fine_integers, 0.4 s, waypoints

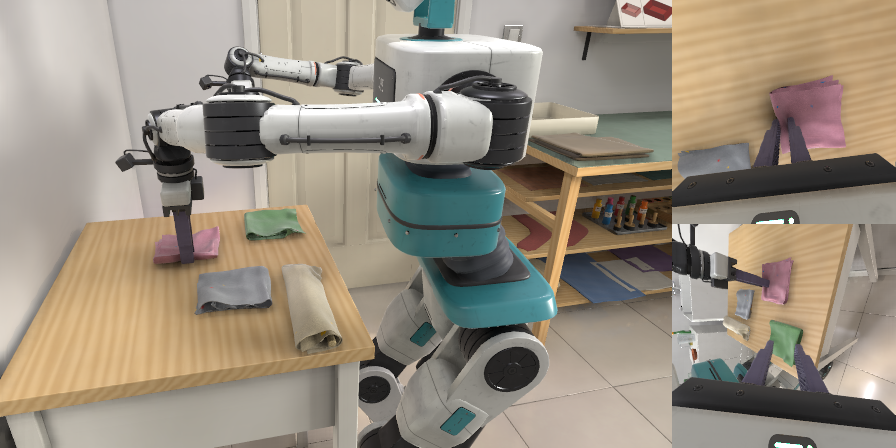R 410 -292 938, -9 66 -74, 11 -73 -67, 39. L 515 -38 815, 1 -9 -100, 14 -99 9, 15. Base. Camera 292 841 1270, -7 -91 -41, -100 8 0
41040,-29160,93763,-24010,-1747,638,3905,51481,-3832,81541,30437,2169,112,1497,0,0,0

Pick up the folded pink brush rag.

41043,-29159,93760,-24009,-1747,640,3905,51479,-4053,81452,30439,2170,112,850,5,-1,0
